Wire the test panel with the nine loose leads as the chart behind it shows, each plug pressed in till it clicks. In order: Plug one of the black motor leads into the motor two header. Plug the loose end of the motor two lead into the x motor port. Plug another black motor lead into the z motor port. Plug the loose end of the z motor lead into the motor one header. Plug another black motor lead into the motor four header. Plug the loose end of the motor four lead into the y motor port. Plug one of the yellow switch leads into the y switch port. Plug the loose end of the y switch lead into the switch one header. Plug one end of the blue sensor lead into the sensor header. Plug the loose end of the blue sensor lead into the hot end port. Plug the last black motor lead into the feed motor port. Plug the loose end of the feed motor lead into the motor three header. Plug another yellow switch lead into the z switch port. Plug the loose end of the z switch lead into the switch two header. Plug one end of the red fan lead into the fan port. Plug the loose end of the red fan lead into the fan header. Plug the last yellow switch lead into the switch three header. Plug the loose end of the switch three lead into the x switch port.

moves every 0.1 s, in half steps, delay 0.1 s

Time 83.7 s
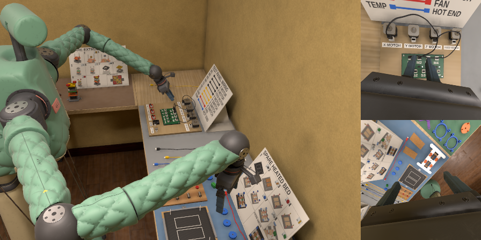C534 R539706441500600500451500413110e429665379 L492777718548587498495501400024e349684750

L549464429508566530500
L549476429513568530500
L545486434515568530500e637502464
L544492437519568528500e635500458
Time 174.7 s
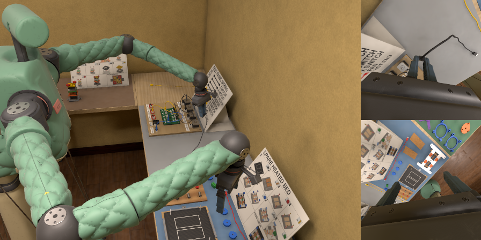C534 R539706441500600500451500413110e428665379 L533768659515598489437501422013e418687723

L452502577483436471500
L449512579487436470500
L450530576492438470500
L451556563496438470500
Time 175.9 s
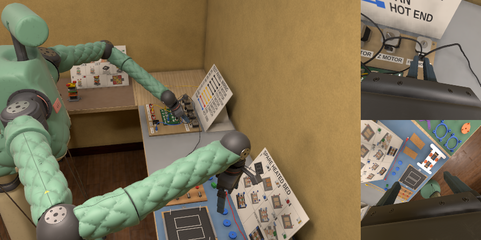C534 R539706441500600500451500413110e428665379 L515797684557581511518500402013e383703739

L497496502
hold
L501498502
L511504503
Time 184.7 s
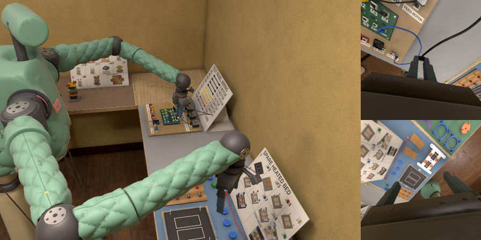C534 R539706441500600500451500413110e428665379 L500771664497600497549499413013e397693735

L485488620520526451500
L481504622517524453500
L478522617514522457500e394488530
L477550604512520461500
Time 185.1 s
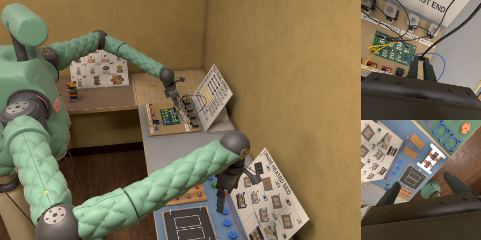C534 R539706441500600500451500413110e428665379 L497770689532594510531500405013e371689745

L476576586509518464500
L479594559505512474500
L485592534501506486500
L492580514
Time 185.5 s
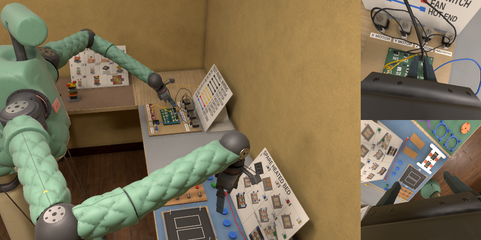C534 R539706441500600500451500413110e428665379 L492784707555583511519500402013e354690748

L498556504501500497500
L497528499
L496508500500500500500
hold
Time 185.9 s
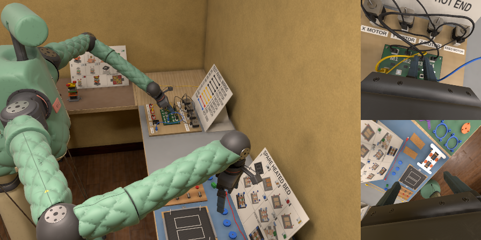C534 R539706441500600500451500413110e429665379 L491797709557581510518500402013e355695747

hold
hold
hold
L500498500
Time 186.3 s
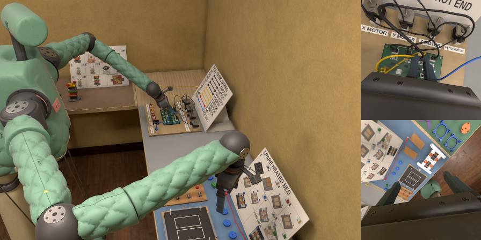C534 R539706441500600500451500413110e428665379 L491797709557581510518500402013e355695747

hold
L499498498
hold
hold
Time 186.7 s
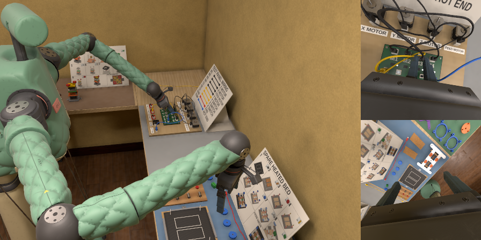C534 R539706441500600500451500413110e429665379 L492797709557581510518500402013e355695747

hold
L508502502
L516508504
L513512502
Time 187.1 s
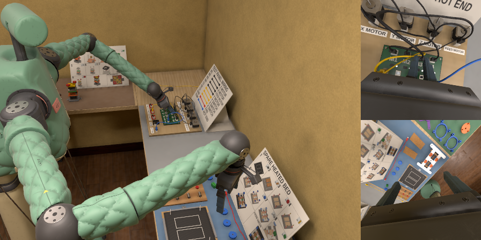C534 R539706441500600500451500413110e428665379 L493798709557581510518500402013e356695747

L503514501
L498514501
L497512502e519506496
L496510505
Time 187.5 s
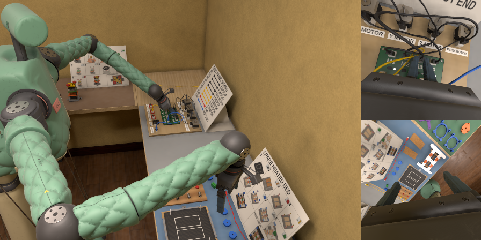C534 R539706441500600500451500413110e429665379 L494801710557581510518500402013e358697746

L495510508
L497512499
L498514492
L496514498
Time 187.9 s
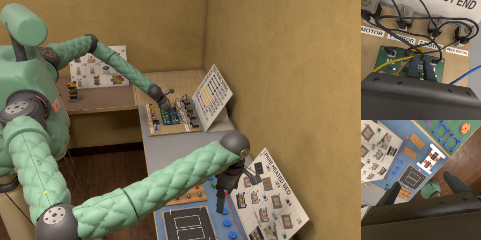C534 R539706440500600500451500413110e429665379 L494801709558581511518500402013e359697746

L494516506
L494520506
L494520501
L495516499
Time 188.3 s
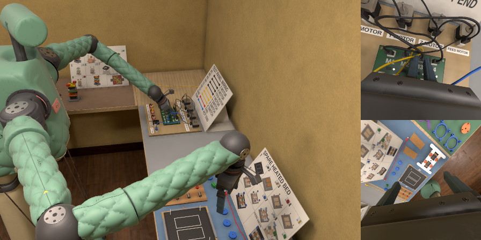C534 R539706440500600500451500413110e429665379 L494802710558581510517500402013e359698746

hold
L497506499
L497496499
L497494499
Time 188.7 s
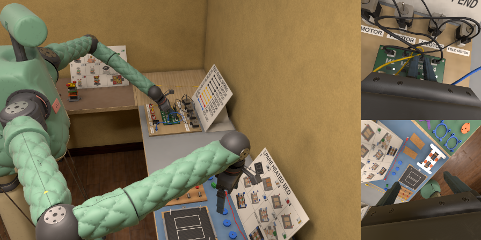C534 R539706441500600500451500413110e429665379 L494802710558581511518500402013e359698746

hold
L497494499500500500500
hold
L497494499500500500511
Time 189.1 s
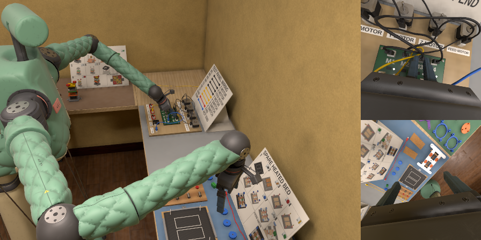C534 R539706441500600500451500413110e428665379 L494802710557582510518500402013e359697746

hold
hold
hold
L496498500
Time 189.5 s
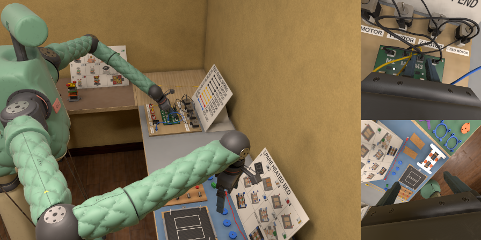C534 R539706441500600500451500413110e428665379 L494802709557582510518500402024e359697746

L486494499
L476482498
L473454497
L482426492500502500500
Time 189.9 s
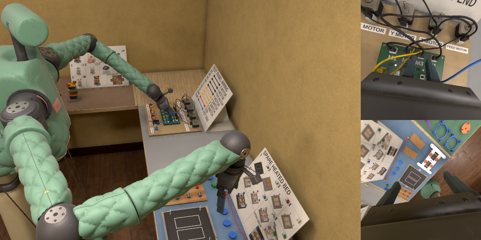C534 R539706441500600500451500413110e429665379 L491799709557582510518500402024e356696747

L502406471499510505500e503466505
L521400448498522513500
L539408428500538521500
L548428416501552525500
